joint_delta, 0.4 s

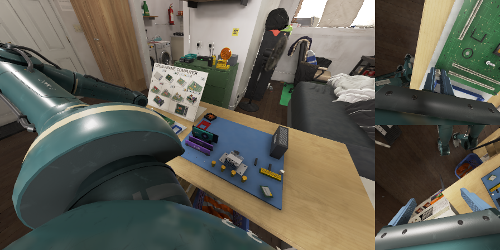R joints 113 67 -81 123 -65 109 -119, 328 -269 295, 1 1 -100, 0 100 1, 110. L joints 58 124 -93 115 94 -55 -73, 155 563 40, 0 0 -100, 88 47 0, 13. Torso joints 379. Base. Head 57 40. Camera 75 71 496, 42 64 -64, 84 -54 0

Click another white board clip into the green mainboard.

R500497500499501500502500 L498490489493495512502487 B500500500
